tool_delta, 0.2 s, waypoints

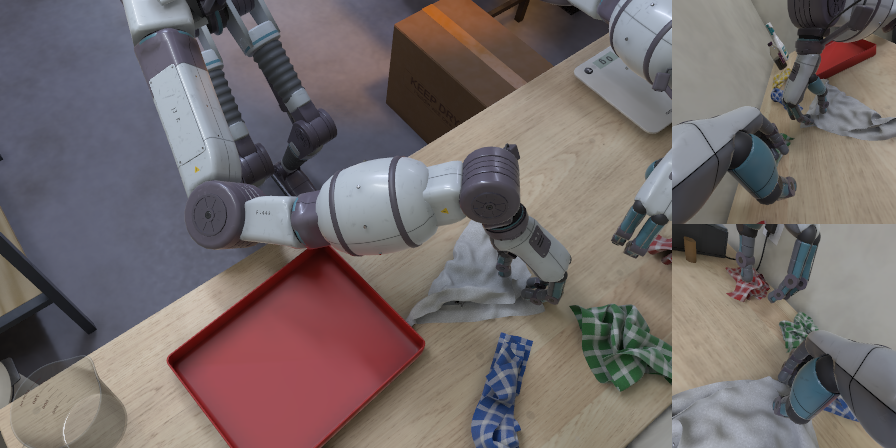R 311 904 417, -5 100 4, 84 6 -54, 27, tips 22 34 153, 30 82 154, 6 82 154. L 479 822 473, 0 100 0, 54 0 84, 41, tips 21 -28 153, 29 -88 155, 6 -89 155. Base. Camera 1790, 0 87 50, 100 0 0

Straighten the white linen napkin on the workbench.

R500500497500500500499t500499500i500500500m500500500 L500500500500500500501t500500501i500500500m500500500 B500500500
